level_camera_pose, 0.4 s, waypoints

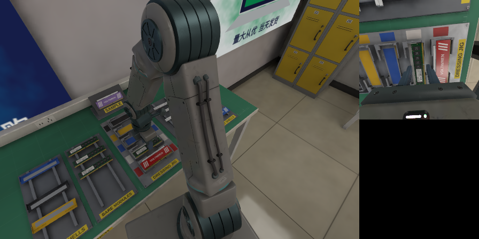R -137 633 414, 1 100 0, 64 0 -77, 37. Base. Camera 675, 0 76 65, 100 0 0
R466658353501600500564500423037 B500500500

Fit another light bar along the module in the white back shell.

R481652366501600501564501423016
